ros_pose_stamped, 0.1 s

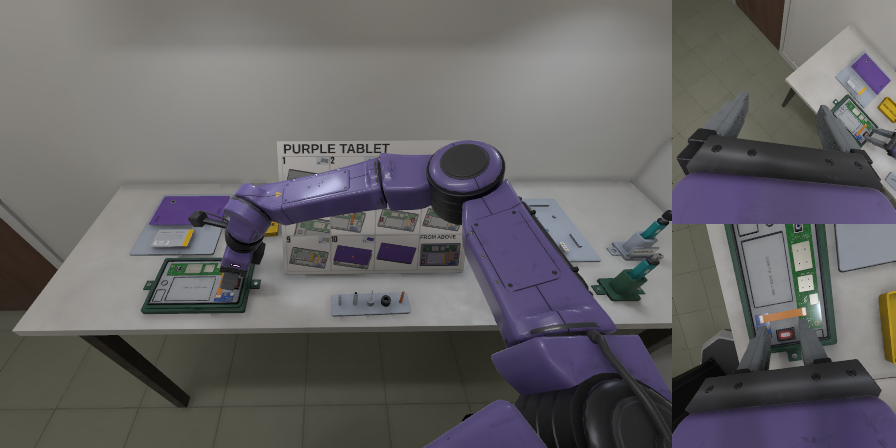R 565 4 51, 17 37 -91, 91 -42 0, 41. L 460 410 353, 62 16 -77, 24 -97 0, 94. Base. Head -26 46. Camera 123 -35 600, 63 -30 -72, -43 -90 0
right_pose: {position: {x: 0.5651, y: 0.0038, z: 0.0514}, orientation: {x: -0.826, y: -0.525, z: -0.174, w: 0.112}}
right_gripper: {position: 0.0410}
left_pose: {position: {x: 0.4604, y: 0.4103, z: 0.3525}, orientation: {x: -0.933, y: -0.115, z: -0.338, w: 0.043}}
left_gripper: {position: 0.0940}
base: {forward: 0.0000, left: 0.0000, turn_left: 0.000}
head: {pan: -0.449, tilt: 0.799}

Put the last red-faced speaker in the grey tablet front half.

right_pose: {position: {x: 0.5634, y: 0.0003, z: 0.0622}, orientation: {x: -0.830, y: -0.517, z: -0.177, w: 0.112}}
left_pose: {position: {x: 0.4603, y: 0.4101, z: 0.3526}, orientation: {x: -0.933, y: -0.115, z: -0.338, w: 0.043}}
